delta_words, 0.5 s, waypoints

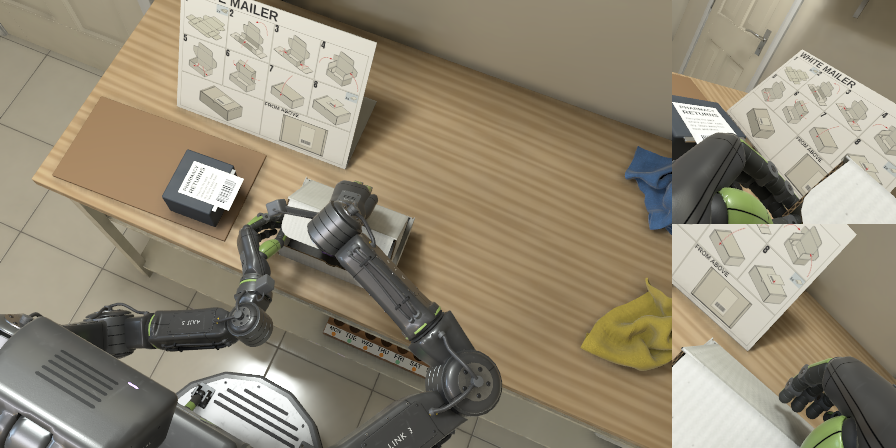R 12 1080 438, 0 100 -5, 29 5 96, 69, tips 15 5 124, 21 89 125, 4 88 125, -13 89 121, -26 87 110. L -103 1136 461, 62 32 72, 72 13 -68, 0, tips 15 -38 125, 20 -54 126, 5 -52 126, -12 -49 121, -28 -50 110. Base. Camera 2058, 0 93 37, 100 0 0

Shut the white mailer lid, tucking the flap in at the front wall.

R left 6 near 4 cw 3 close 1t500501501i500501500m500500500l499503499 L up 1 away 1 tipaway 0t500495499i500504499m500501500r500500500l500499500 B500500500
